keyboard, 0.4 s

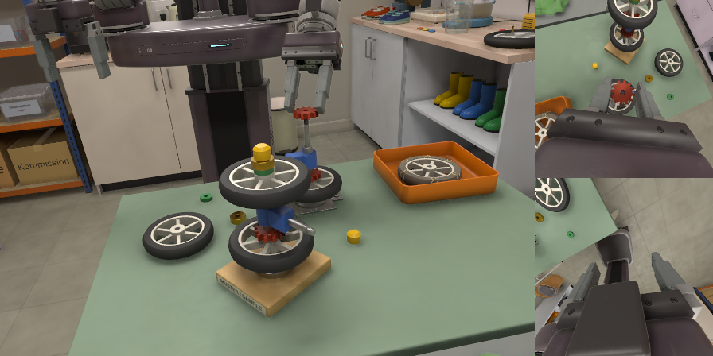R -367 133 763, 0 100 0, -99 0 13, 94. L 46 200 663, -22 76 -61, -94 0 35, 43. Camera 394, -4 45 89, 100 9 0

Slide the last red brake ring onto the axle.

L> f19 x32
